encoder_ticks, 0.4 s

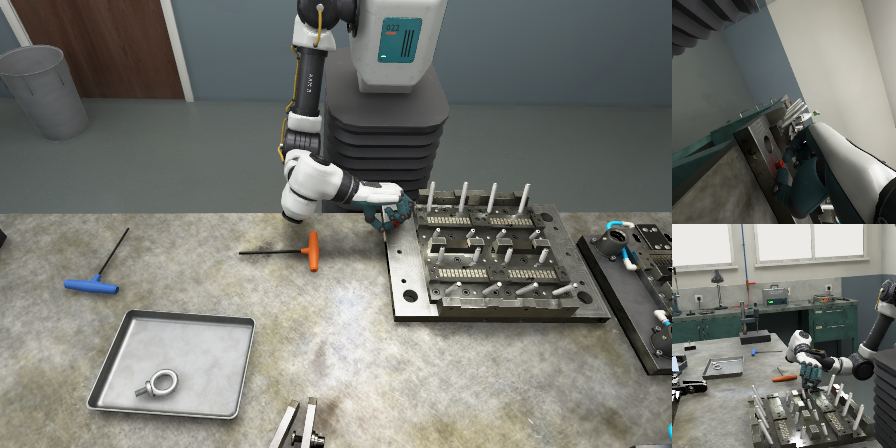R joints 23 8 97 -107 93 85, 454 -20 29, 36 47 -80, -30 87 38, 2, tips 18 34 106, 18 58 108, 7 44 69, -10 41 61, -21 40 55. Torso joints 272. Camera 1022 -208 686, -66 6 -75, 5 100 5
2309,2138,3149,830,3108,3016,2,18,34,106,18,58,108,7,44,69,-10,41,61,-21,40,55,272

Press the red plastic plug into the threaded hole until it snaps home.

2309,2138,3148,830,3108,3014,9,18,29,106,18,64,108,6,44,69,-10,41,60,-21,40,55,272
